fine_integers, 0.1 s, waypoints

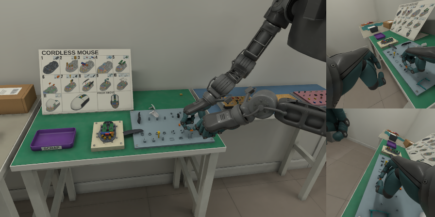R 535 43 37, 12 22 -97, 99 -9 10, 2, tips 18 34 106, 19 57 109, 6 44 66, -10 42 59. L 520 169 113, 0 -39 -92, -99 11 -5, 5, tips 18 -32 106, 18 -61 108, 6 -44 74, -10 -40 66. Base. Camera 821 782 587, -19 -84 -50, -98 19 5
53474,4316,3691,-22379,-20583,-3679,187,1785,3376,10635,1902,5698,10882,617,4429,6597,-977,4218,5932,51981,16895,11318,18800,-21277,4362,493,1781,-3245,10604,1842,-6124,10793,642,-4352,7391,-969,-3995,6588,0,0,0

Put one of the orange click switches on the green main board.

50708,5253,9691,-21617,-22160,-2997,0,1830,3610,10534,1954,5301,10685,619,4438,6599,-972,4144,5999,51968,16906,11313,18802,-21278,4362,566,1689,-3242,10602,1842,-6120,10786,641,-4357,7406,-971,-3995,6543,28,0,-1
